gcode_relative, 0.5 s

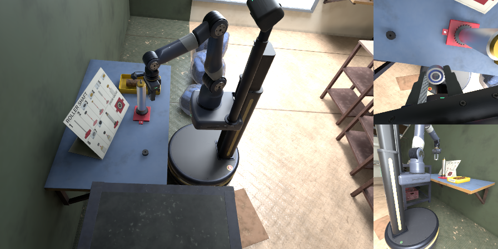R 417 147 983, 0 0 -100, 38 -92 -1, 30. Base. Camera 402 1119 1938, -13 -63 -77, -99 7 11

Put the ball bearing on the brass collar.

G91 G1 X47.5 Y-81.9 Z44.0 A-0.3 B0.0 C-13.1 S0.5
